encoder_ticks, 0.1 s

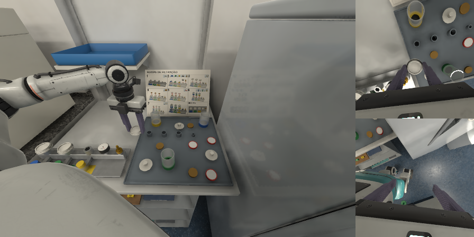R joints -10 113 71 140 152 -103 75, 161 -243 1179, 0 0 -100, 0 -100 0, 128. L joints 97 84 -92 115 92 -93 53, 371 409 987, 1 0 -100, 37 -93 0, 55. Torso joints 396. Base. Head 31 40. Camera 143 44 1374, 65 40 -64, 52 -85 0
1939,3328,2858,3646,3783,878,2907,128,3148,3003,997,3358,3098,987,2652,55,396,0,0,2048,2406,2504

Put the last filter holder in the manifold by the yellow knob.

1940,3328,2858,3647,3782,878,2907,128,3155,3111,1021,3395,3105,951,2581,45,396,0,0,2048,2406,2504
